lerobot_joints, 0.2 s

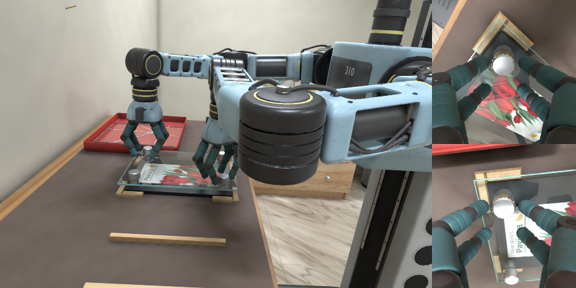R joints 84 15 -80 65 81 -95 -126, 567 -75 817, 0 0 -100, -100 9 0, 32, tips 19 -24 131, 19 24 131, -19 23 131, -19 -23 131. L joints 84 27 -85 114 -95 94 126, 378 35 815, 0 0 -100, 77 63 0, 31, tips 19 23 131, 19 -24 131, -19 -24 131, -19 24 131. Torso joints 554. Base. Camera 410 653 1118, -3 -94 -35, -100 1 7
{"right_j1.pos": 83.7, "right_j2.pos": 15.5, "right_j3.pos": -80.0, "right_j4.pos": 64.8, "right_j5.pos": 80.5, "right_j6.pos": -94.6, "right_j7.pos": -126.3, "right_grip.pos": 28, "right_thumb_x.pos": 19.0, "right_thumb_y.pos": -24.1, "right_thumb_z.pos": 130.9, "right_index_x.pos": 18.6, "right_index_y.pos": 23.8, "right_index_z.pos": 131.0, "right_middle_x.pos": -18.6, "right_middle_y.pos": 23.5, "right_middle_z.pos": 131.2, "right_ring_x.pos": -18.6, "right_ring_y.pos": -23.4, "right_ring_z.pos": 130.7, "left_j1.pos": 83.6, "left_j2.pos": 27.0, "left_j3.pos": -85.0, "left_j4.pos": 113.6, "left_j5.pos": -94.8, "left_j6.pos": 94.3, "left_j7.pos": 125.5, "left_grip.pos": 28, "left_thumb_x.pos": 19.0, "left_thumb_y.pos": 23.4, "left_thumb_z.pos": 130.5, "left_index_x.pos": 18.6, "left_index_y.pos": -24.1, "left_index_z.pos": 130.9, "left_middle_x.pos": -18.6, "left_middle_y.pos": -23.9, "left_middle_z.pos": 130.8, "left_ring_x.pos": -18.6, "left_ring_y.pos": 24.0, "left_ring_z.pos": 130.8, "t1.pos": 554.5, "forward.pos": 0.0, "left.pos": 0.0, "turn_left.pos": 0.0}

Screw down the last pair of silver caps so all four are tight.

{"right_j1.pos": 84.0, "right_j2.pos": 17.9, "right_j3.pos": -81.1, "right_j4.pos": 69.1, "right_j5.pos": 81.8, "right_j6.pos": -94.2, "right_j7.pos": -156.7, "right_grip.pos": 21, "right_thumb_x.pos": 19.0, "right_thumb_y.pos": -19.9, "right_thumb_z.pos": 130.9, "right_index_x.pos": 18.6, "right_index_y.pos": 19.3, "right_index_z.pos": 131.0, "right_middle_x.pos": -18.6, "right_middle_y.pos": 19.0, "right_middle_z.pos": 131.2, "right_ring_x.pos": -18.6, "right_ring_y.pos": -19.8, "right_ring_z.pos": 130.7, "left_j1.pos": 82.6, "left_j2.pos": 28.3, "left_j3.pos": -84.0, "left_j4.pos": 113.2, "left_j5.pos": -95.2, "left_j6.pos": 95.0, "left_j7.pos": 156.1, "left_grip.pos": 21, "left_thumb_x.pos": 18.1, "left_thumb_y.pos": 20.0, "left_thumb_z.pos": 130.5, "left_index_x.pos": 18.6, "left_index_y.pos": -19.8, "left_index_z.pos": 131.0, "left_middle_x.pos": -18.6, "left_middle_y.pos": -20.3, "left_middle_z.pos": 130.8, "left_ring_x.pos": -18.6, "left_ring_y.pos": 20.3, "left_ring_z.pos": 130.8, "t1.pos": 554.4, "forward.pos": 0.0, "left.pos": -0.1, "turn_left.pos": 0.0}
